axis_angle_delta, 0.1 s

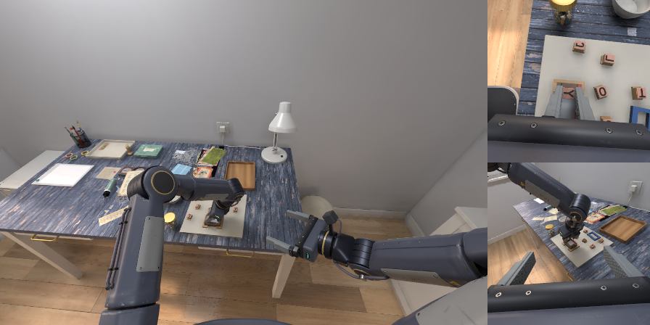R 378 -112 269, 56 76 -33, 79 -61 -6, 110. L 553 158 57, 4 52 -85, 100 -8 0, 19. Camera 58 0 795, 76 1 -65, 1 -100 0

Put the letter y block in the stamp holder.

right position: 0.0 0.0 0.0; rotation: -0.43 -0.90 -0.01 0.1
left position: 0.0 0.0 -0.1; rotation: -0.99 -0.13 0.06 0.1; gripper: 3.1
